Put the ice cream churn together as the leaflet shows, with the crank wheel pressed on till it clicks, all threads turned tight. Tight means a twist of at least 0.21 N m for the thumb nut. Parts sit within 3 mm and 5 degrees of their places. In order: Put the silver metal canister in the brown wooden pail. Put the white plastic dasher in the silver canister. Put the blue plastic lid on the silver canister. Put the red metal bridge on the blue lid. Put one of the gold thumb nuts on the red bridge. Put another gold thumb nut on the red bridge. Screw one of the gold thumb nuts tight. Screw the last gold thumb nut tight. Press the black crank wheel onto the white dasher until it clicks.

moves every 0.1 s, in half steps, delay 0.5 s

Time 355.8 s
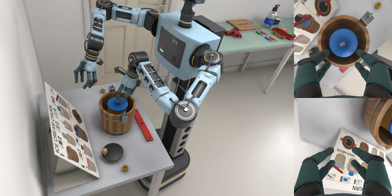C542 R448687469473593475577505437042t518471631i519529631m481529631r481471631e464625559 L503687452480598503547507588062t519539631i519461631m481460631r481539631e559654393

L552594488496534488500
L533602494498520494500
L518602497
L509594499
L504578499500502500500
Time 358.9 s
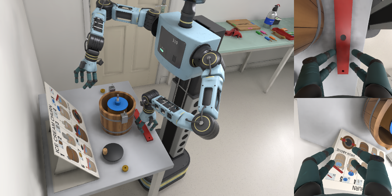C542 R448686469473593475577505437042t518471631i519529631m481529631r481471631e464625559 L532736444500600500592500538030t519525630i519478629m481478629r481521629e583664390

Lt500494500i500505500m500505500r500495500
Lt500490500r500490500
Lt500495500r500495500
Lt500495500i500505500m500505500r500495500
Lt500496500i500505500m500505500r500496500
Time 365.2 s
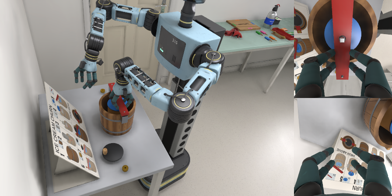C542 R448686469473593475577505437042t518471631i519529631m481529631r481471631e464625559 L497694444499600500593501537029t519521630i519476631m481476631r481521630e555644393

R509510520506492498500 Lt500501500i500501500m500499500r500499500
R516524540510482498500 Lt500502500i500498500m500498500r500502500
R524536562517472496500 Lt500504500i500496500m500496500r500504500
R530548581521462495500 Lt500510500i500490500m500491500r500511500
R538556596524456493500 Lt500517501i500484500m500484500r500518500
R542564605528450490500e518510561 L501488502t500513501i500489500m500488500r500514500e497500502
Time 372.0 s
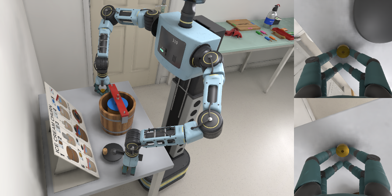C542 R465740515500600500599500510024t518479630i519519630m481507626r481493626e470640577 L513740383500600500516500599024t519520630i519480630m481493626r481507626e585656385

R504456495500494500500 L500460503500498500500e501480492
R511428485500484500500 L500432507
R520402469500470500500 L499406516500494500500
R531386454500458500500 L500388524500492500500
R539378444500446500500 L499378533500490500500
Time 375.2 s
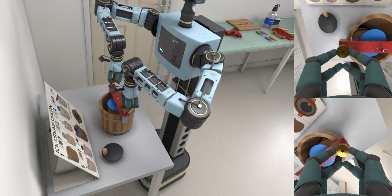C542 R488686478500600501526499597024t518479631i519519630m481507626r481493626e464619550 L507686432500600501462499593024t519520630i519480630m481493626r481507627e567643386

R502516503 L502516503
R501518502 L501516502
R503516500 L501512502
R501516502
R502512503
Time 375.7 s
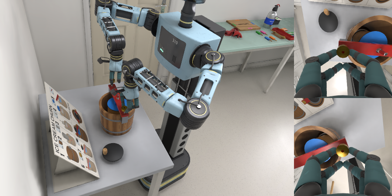C542 R487686480500600500497500600024t518479631i519519630m481507626r481493626e464620552 L507688433500600500456500590024t519520630i519480630m481493626r481507627e566644386

R501508502
R501504502 L501500502
hold
hold
R502496499498528501500e500492497 L501496494501526502500
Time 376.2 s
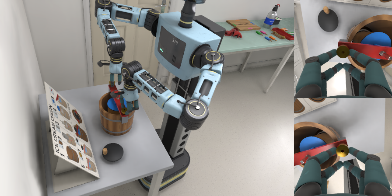C542 R487690480501600500490500600024t518479631i519519630m481507626r481493626e463622552 L507691433501600499454501589024t519520630i519480630m481493626r481507627e566646387

R503494493500558500500 L502492489501556502500
R499494488500594500500 L500492483500594500500
R497496485500618500500 L501494480498620501500e509482491
R491496484501634502500e500494483 L497494478498636501500e509482491
R488496486501640502500e500492483 L492494479500642503500e507482493
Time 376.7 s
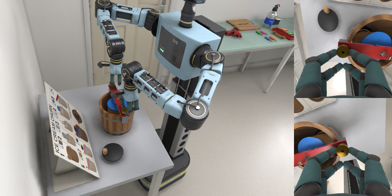C542 R487691480500600500490500600024t518479631i519519630m481507626r481493626e463623552 L507691433500600499454501589024t519520630i519480630m481493626r481507627e566646387

R485496489501644502500e501492487 L487494482501644502500e502484496
R483496493500644500500e500496493 L485494486501644502500e496484498
R479496498500644500500e500498497 L481494491500644503500
R478496503500644500500e501496502 L479494495500644503500
R479496508501644502500 L480494499498644501500
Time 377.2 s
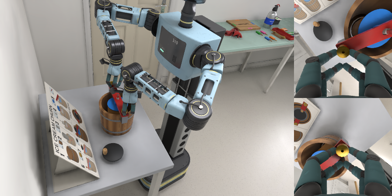C542 R487691477500600500552500585024t518479631i519519630m481507626r481493626e463622549 L507691429500600500516500599024t519520630i519480630m481493626r481507627e568644385

R479496512501642502500 L479494505500644500500
R483496517501642502500 L480494509500644500500
R485496520500642500500e500500514 L480494514500646500500
R490496524500644500500e501494519 L484494519500646500500
R494496526500644500500e501496519 L487494524500646500500
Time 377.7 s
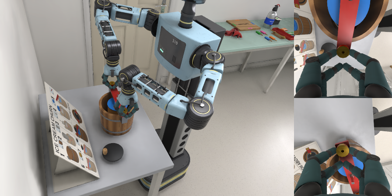C542 R483691475500600500600500499024t518479631i519519631m481507626r481493626e463621548 L504691425500600500593500537024t519520630i519480630m481493626r481507627e568641385

R500496527500642500500e502494520 L493496525500644500500
R502496528500642500500 L496494525500644500500
R508496526500642500500 L501494526500644500500
R513496525502642499500 L506494525500644500500e485488506
R518496522502644499500e502494513 L510496525500646500500
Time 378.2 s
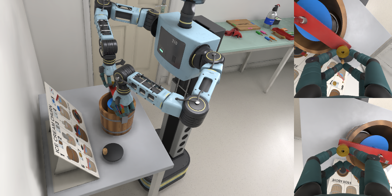C542 R478691477500600500550500414024t518480631i519520631m481507626r481493626e463621551 L499691426500600500580500439024t519520630i519480631m481493626r481507627e564640386

R521496519502644499500 L516496523500646500500
R523496516500642500500 L521496519499644498500
R525496512500642500500 L523496516499644498500
R526498506500642500500e501494494 L524496510499644498500
R527498500500644500500 L526496506500644500500
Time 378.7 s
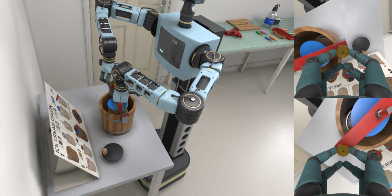C542 R478691482500600500452500412024t518480631i519521631m481507626r481493626e464620556 L497691431500600500489500401024t519520630i519480631m481493626r481507627e561638388

R525496494500644500500 L526496499500644500500
R523496494500636500500 L525496494498638501500e513490494
R515498494500596500500 L518496495498598501500e511486492
R510498498500552500500 L511496495498554501500t500491498i500517494e505488497
R506498501500520500500 Le502496499
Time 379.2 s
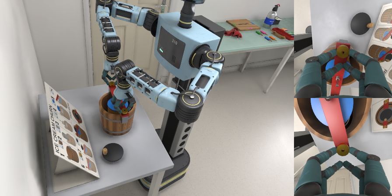C542 R482691485500600500400500497024t518480631i519520631m481507626r481493626e464619557 L500691435500600500409501459024t519520630i519480631m481493626r481507627e560637388

hold
L500496497
hold
R502498503500496500500t500505499i500492498m500499500 L500496497498498501500t500495499i500508498m500501500r500499500
R502498503500492500500t500501500i500501500m500500501r500499500 L499496498498494501500t500499500i500499500m500501500r500501500
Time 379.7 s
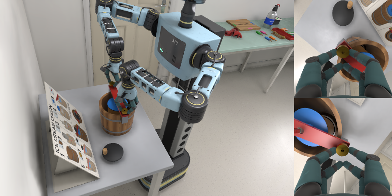C542 R486691483500600500429500571024t518479631i519519631m481507626r481493626e464619555 L504691435500600500408500539024t519520630i519480631m481493626r481507627e563635386

R501498504500476500500t500498500i500502500m500502500r500498500 L497496500497478500500t500502500i500498500m500498500r500502500
R497498507500452500500t500496500i500504500m500504500r500496501 L493496500499452498500t500504499i500496499m500496500r500504500
R491498509500422500500t500494500i500506500m500511502r500490502 L488498501500422500500t500506500i500495500m500489502r500511502
R486498508500392500500t500496500i500505500m500513503r500487503e501498509 L484500502500392500500i500495500m500487503r500513503
R482498505500372500500t500499500i500503500m500513503r500487503 L483500500500374500500t500502500i500498500m500487503r500513503
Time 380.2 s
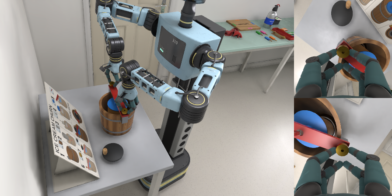C542 R486691483500600500431500572025t518479631i519519631m481507627r481493626e464619555 L504691435500600500409500541025t518521631i519479631m481493626r481507627e563635386

R481500504500362500500r500491503 L482498495500364500500m500491503r500509502
R480500499500360500500m500506502r500494502 L483498493500360500500t500499500m500494502r500506502e492504506
R482500495500358500500 L484498487500358500500e495504503
R483498490500358500500 L489500484500358500500m500498501r500502501e498502501
R485498486500358500500 L492500481500358500500e500502500
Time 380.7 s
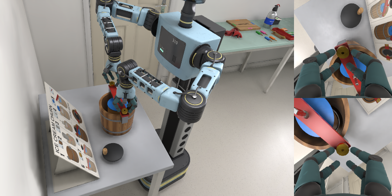C542 R484691484500600500405500532037t518473631i519526631m481518629r481482629e464619556 L502691435501600500400501494037t518527631i519474631m481482628r481518629e562636387

R489498484500358500500m500501500r500499500 L495498479500358500500m500499500
R492498481500358500500e497502482 L499498478500358500500
R496500481500358500500e498500480 L505500479500358500500
R501500480499358498500e498502477 L509498479500358500500
R507500478499356498500e498502477 L513498481500360500500
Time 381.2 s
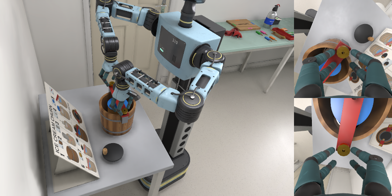C542 R480691484500600501423501436037t518473631i519526631m481525631r481475631e464620557 L498691433501600501452501412036t518526631i519474631m481475631r481525631e560637388

R509498479498356501500e498504477 L517498483500360500500
R515498482498358501500e499502478 L519500489499358498500
R517498486498358501500e499504481 L521500492500358500500
R519498489500358500500e500500483 L523500498500358500500
R521498492500358500500e500502486 L526498502500358500500
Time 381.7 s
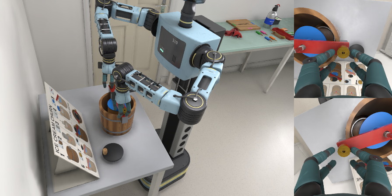C542 R478691479500600501515501401036t518473631i519526631m481526631r481474631e464620553 L498691428500600501551501414036t518526631i519474631m481474631r481525631e563638387

R525500497500358500500e500500490 L525500504500358500500
R524500503500358500500 L521498509500358500500
R525500507500358500500 L519498513500358500500
R522498511500358500500 L517498517500358500500
R518498515500358500500e498502511 L514498520500358500500
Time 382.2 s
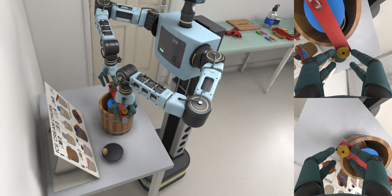C542 R481691476500600500592500462036t518473631i519526631m481526631r481474631e463621549 L502691426499600500600501498036t518526631i519474631m481474631r481525631e567640385

R515498518500358500500e499500513 L509500523500358500500
R512500521499358498500e500498517 L504500524500358500500
R511500522500358500500e499500520 L500500524500358500500
R505500518500382500500e500502514 L499498520500384500500
R502498513500426500500 L499500513500426500500
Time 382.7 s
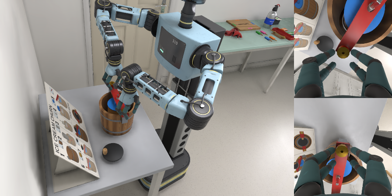C542 R486691476500600500580500559036t518473631i519526631m481526631r481474631e463621548 L506691428499600500553501585036t518526631i519474631m481474631r481525631e569642385

hold
hold
R503500500 L503498500
hold
hold
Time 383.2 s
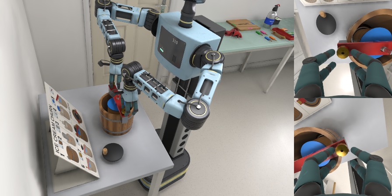C542 R487691480500600500498500600036t518473631i519526631m481526631r481474631e463621551 L506691432500600499462501592036t518526631i519474631m481474631r481525631e567645386

hold
Rt500506500i500495500m500495500r500505500 Lt500495500i500504500m500505500r500495500
R503498500 L503498500500502500500
R503498500500502500500t500506500i500495500m500495500 Lt500495500r500495500
R503498500500504500500t500500499i500495500m500495500r500505500 L503498500500504500500t500496500i500504500m500505500r500496500
R503498500500508500500t500504499i500496499m500496499r500504499 L503500500500508500500t501500500i500504501r500497500
R502498499500516500500t500508497i500492497m500492497r500508497 L503500500500516500500t500501500
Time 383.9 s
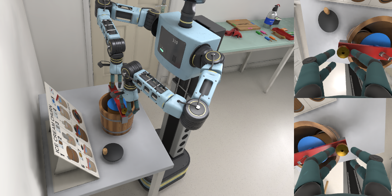C542 R487691481500600500489500599036t518474631i519526631m481526631r481474631e463622552 L506691432500600499454501589036t518526631i519474631m481474631r481525631e566645387

R501498494501538502500t500510497i500490496m500491496r500509496 L505500497500538500500t500497499i500502499m500502499r500497499
R500498490501566502500m500492497r500508497 L504500492500566500500t500492498i500508497m500508497r500491497
R496498488500600500500t500510497i500489496m500494498r500506498e501494484 L502498486500600500500t500488496i500514494m500514495r500486494
R494498485500628500500 L502498482500626500500t500488496i500516494m500513495r500486494e510480490
R489498484500644500500t500511497i500487496m500496499r500504499 L498498480500642500500i500517494m500510496r500490496
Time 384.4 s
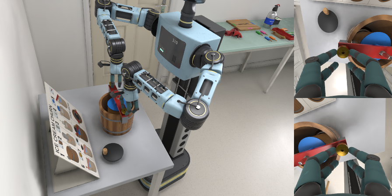C542 R487691480500600500492500600027t518477631i519520631m481519631r481481631e463622552 L506691432500600500457501590027t519522631i519479631m481481631r481519631e567645387

R484498487501650502500t500512497i500486495m500496499r500504499 L492498479500650500500r500495499
R481498491501652502500i500485495m500496499 L487498482500652500500m500504499
R478498496501654502500 L482498485500652500500
R477498502500654500500t501512496e501496502 L481498491500654500500
R477498506500654500500e500494507 L479498495500654500500e483486504
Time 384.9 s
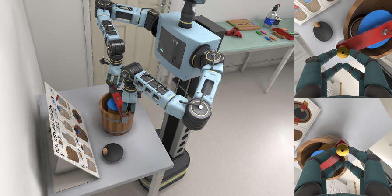C542 R487691477500600500551500586025t518479631i519519630m481509627r481491627e463621549 L507691430500600500517500599024t519520631i519480630m481493627r481506626e568644386

R479498512500654500500e501492512 L478498501500654500500
R483500517500654500500 L477498506500652500500i500515495
R486500522501652502500 L479498512501652502500
R490498524501652502500 L483498517501652502500
R494498526500652500500e502494523 L485498520501654502500
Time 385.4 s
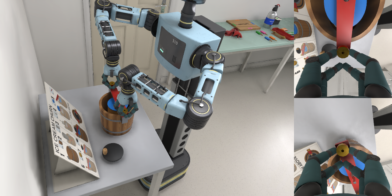C542 R482691475500600500600500494024t518479631i519520631m481507627r481493627e463621548 L504691426500600500595500530024t519520631i519480630m481493627r481506627e568642385

R498498528500654500500 L490498524500654500500m500503499r500498499
R505498528500654500500 L496498525498654501500e481490508
R510500528500654500500 L500498527498652501500e483488507
R514500524500652500500 L507498527500652500500t500490497i500514496e486486505
R518500522500652500500t500509497 L511498526500652500500m500502499
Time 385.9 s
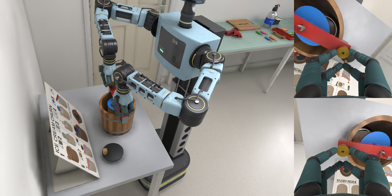C542 R478691478500600500540500408024t518480631i519520631m481507627r481493627e463621551 L499691427500600501570500429024t519520631i519480631m481493627r481506627e564640386

R521498517502652499500e500500507 L516498523500652500500r500498499
R524498513500652500500e501492502 L519498521500652500500i500513496
R526498509500652500500 L523498516500652500500t500490497i500512496m500501499r500499499
R527500503500652500500i499482493 L526498509500652500500t500491498r500500499
R526500499500654500500 L527498503500654500500i500511497m500500499r500501500
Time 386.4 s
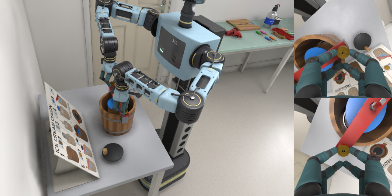C542 R479691483500600500436500423024t519481630i519521631m481507627r481493627e464620556 L498691432500600500468500405024t519520631i519480631m481493628r481506627e561638388

R523500494500646500500e499494481 L526498502500646500500t500490497i500513496m500501499r500499500
R518498495500604500500e498496487 L519500499500604500500
R510498498500558500500e499498491 L512500499500556500500t500491497i500512496m500501500
Re499500498 Li500511496r500499500
Lt500492498i500510497m500499501r500501501
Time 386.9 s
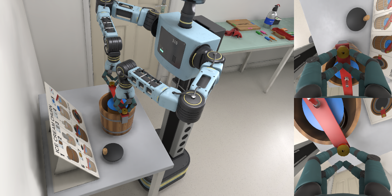C542 R484691484500600500402500522024t518481630i519521631m481507627r481493627e464619557 L502691435500600500401500486024t519520631i519480631m481493627r481507627e561636387

Lt500493498
Li500509498m500498501r500502501
R502498503500496500500t500505499i500492498m500499500r500501500 L503498500500498500500t500496499i500504499m500499500r500501500
R503498505500492500500t500499500i500499500m500499500r500499500 L501498502500494500500t500499500i500500499m500501500r500499500
R500498507500476500500t500498500i500502500m500502500r500498500 L500498503500476500500t500502500i500498500m500499500r500501500
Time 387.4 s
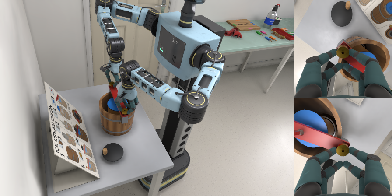C542 R486691483500600500430500572024t518480631i519520630m481507627r481493627e464619554 L504691435500600500409500542024t519520631i519479631m481492627r481507627e563636386

R497500507500452500500t500496500i500504500m500504500r500496500 L495500503500452500500t500504500i500496500m500496500r500504500
R491500509500422500500t500495500i500506500m500512502r500489502 L491500504500422500500t500507499i500493500m500488501r500513501
R486500508500392500500t500495500i500506500m500514503r500487503e500502510 L484500502500394500500t500507500i500495500m500487502r500514502e485500506
R480500507500372500500t500499500i500502500m500513503r500488503e501500509 L482500498500374500500t500502500i500499500m500488502r500512502
R480498502500362500500m500509502r500491502e500502507 L481498494500362500500i500501500m500492502r500508502
R480498499500360500500t500501500m500506501e500504503 L481498491500358500500r500505501
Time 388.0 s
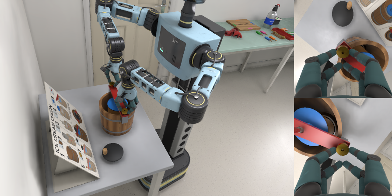C542 R486691484500600500425500566028t519477631i519521631m481507627r481491627e464619555 L504691435500600500406500535028t519522631i519478631m481491628r481508628e563636386

R482498495500358500500r500496501e499506498 L485498489500358500500m500497501
R483500490500358500500m500502501e499504491 L489500484500358500500
R485500486500358500500e498504487 L492500481500358500500
R489500484500358500500e499502484 L495500479500358500500
R492498481500358500500e498504480 L501498480500358500500
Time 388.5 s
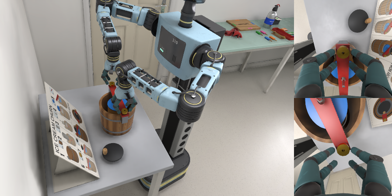C542 R482691485500600500400500491036t519474631i519526631m481523630r481477630e464619557 L500691434500600500410500456037t519527631i519474631m481476630r481523631e561636387

R497498478500358500500e498500480 L505498479500358500500
R499498478500358500500e498500477 L509498481500358500500
R505500479500356500500e498502477 L513500481500358500500
R511500480500358500500e498502477 L516500484500358500500
R515500482499358498500 L521500488500358500500
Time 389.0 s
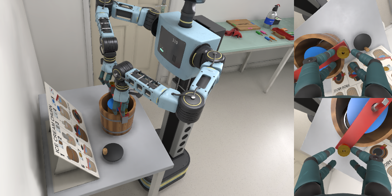C542 R479691482500600500456500410036t519474631i519526631m481526631r481474631e464620556 L498691431500600500491500400036t519526631i519474631m481474631r481525631e561637388

R518498485499358498500 L521498492500358500500
R519498489498358501500 L524498496500358500500
R523498494498358501500e500504486 L523498501500360500500
R523500498500358500500e499502491 L523500506500358500500
R524500503500358500500e499498496 L522500511500358500500
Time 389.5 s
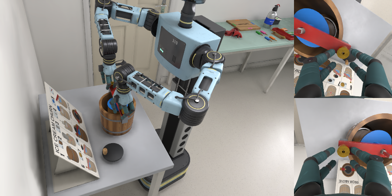C542 R479691477500600501554500416036t519474631i519526631m481526631r481474631e464620551 L500691427500600500581500441036t519526631i519474631m481474631r481525631e564639386

R523500506500358500500e501500494 L519500513500358500500
R522498511500358500500e499500506 L517498517500358500500
R520498515500358500500e501502504 L514498520502358499500
R515498518500358500500e499502513 L511498522502358499500
R512500521500358500500e500502514 L506500523500358500500
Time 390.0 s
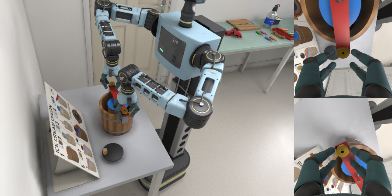C542 R483691475500600500600500503036t519474631i519526631m481526631r481474631e463621548 L504691426500600500592500538036t519526631i519474631m481474631r481525631e568641385

R509500523499358498500e501500519 L500500524500358500500
R504500519499382498500 L498500521500382500500
R502500513500426500500 L499498513500426500500
hold
hold
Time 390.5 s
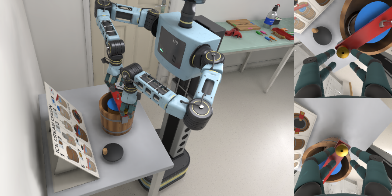C542 R487691478500600500549500587036t519474631i519526631m481526631r481474631e463621549 L507691430500600500515500599036t519526631i519474631m481474631r481525631e569644385

hold
L501500502
R501498502500500500500t500505500i500496500m500495500r500505500 Lt500495500i500505500m500505500r500496500
R503498500
Rt500505500i500496500m500495500 Lt500495500i500505500m500505500r500496500
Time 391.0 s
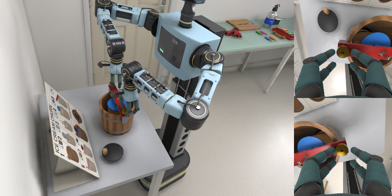C542 R487691481500600500488500599036t519474631i519526631m481526631r481474631e463621552 L506691433500600500454500589036t519526631i519474631m481474631r481525631e567646387

R503498500500502500500t500499500i500496500m500495500r500505500 L503498500500502500500t500495500i500505500m500505500r500496500
R503498500500504500500i500496500 L503498500500504500500t500498500i500503500m500502500r500498500
R501498502500508500500t500503499i500498499m500497499r500502499 L503498500500508500500t500495498i500509497m500507497r500493498
R502498499500516500500t500508498i500492498m500492497r500507498 L504500499500516500500t500491496i500515495m500512495r500488496
R501498494500538500500t500512496i500487495m500486494r500513495 L504500495500538500500t500489496i500517494m500514495r500486495
R500500490500566500500t500512497i500485495m500487495r500513495 L506498491500566500500t499488496i500518494m500511496r500489496e507488495
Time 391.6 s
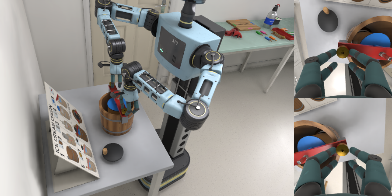C542 R487691480500600500488500599029t519478631i519523631m481521631r481478631e463621552 L506691433500600500454500589028t519522631i519477631m481479631r481522631e567646387

R498500487500600500500i500484495m500490496r500510496 L504498485500600500500i500517494m500506498e509480491
R494498485500628500500t500511497 L502498482500626500500r500497499
R491498484500644500500m500497499r500503499 L498498480500642500500t500489497
R485500486500650500500e501498484 L493498480500650500500
R481500491501652502500e500494490 L487498482500652500500
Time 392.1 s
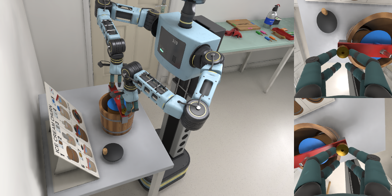C542 R487691480500600500497500600025t518479631i519520630m481513629r481486629e463621551 L507691432500600500463500593025t519520630i519479631m481490627r481511628e567646386

R479500495501654502500e499496496 L485498486501654502500
R478500501501654502500e500498500 L481498491501654502500
R477500506500654500500e500498507 L479498495500654503500
R479498512500652500500e501498512 L478498501498652501500
R481498518500652500500e501496516 L477498506498652501500
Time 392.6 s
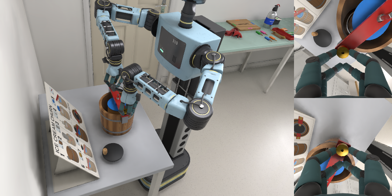C542 R486691476500600500575500566024t518479631i519519631m481506626r481493627e463622548 L506691428500600500547500589024t518520631i519479631m481494626r481507626e569643385

R485500520501652502500 L479498512500652500500
R488500525501654502500 L482498515500654500500
R495500528500654500500 L485498520500654500500e475488510
R499500530500654500500 L490498524500654500500
R505500528500652500500e502494520 L494498526498652501500
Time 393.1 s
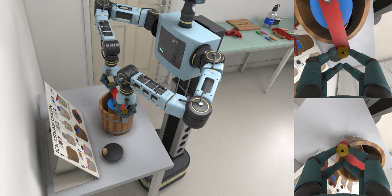C542 R481691475500600500593500463024t518479631i519519631m481506627r481493627e463621548 L502691426500600500600500498024t519520631i519479631m481494626r481507626e567640385

R510500528500652500500 L500498527500652500500
R516500526500652500500 L507498527501652502500
R521500522500652500500 L511498526500654500500
R524500517502652499500e501498504 L516498523500654500500
R526500513502652499500e500494500 L521500519500652500500
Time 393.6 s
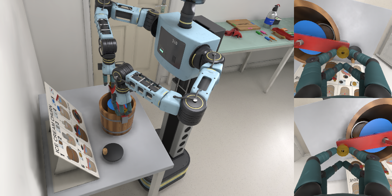C542 R478691479500600500509500400024t518480631i519520631m481506627r481493627e464620553 L498691428501600500543500410024t519520631i519480631m481494626r481507626e562638387

R527498508502652499500e501490494 L523500516500652500500
R528500502500652500500 L527498510500652500500
R528500498500654500500 L528498505500652500500e515488490
R524500493500646500500 L527498500500644500500
R518500495500604500500 L519498499500604500500
